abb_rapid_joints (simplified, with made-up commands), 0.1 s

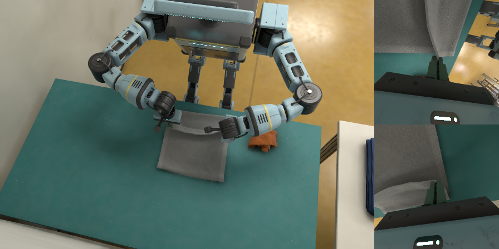R joints 120 32 -92 107 91 -89 75, 473 -114 894, -1 0 -100, 0 -100 0, 3. L joints 120 33 -95 97 111 -95 -26, 447 144 892, -39 -1 -92, -92 0 39, 3. Torso joints 377. Base. Camera 997 128 2106, -40 -13 -91, -21 98 -4
T_ROB_R: MoveAbsJ [119.8,32.0,-91.6,107.1,90.7,-89.0,75.2], v10, fine, tool0;
T_ROB_R: g_MoveTo 3.4;
T_ROB_L: MoveAbsJ [120.4,32.8,-95.5,96.8,111.0,-94.8,-26.1], v10, fine, tool0;
T_ROB_L: g_MoveTo 2.8;
Set_torso [376.6];
Set_base [0.0,0.0,0.0];

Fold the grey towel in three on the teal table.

T_ROB_R: MoveAbsJ [116.7,31.2,-93.1,104.3,87.2,-86.6,73.4], v200, fine, tool0;
T_ROB_R: g_MoveTo 0.0;
T_ROB_L: MoveAbsJ [115.8,28.5,-96.4,85.6,113.2,-98.1,-32.5], v500, fine, tool0;
T_ROB_L: g_MoveTo 0.0;
Set_base [0.1,0.1,0.0];
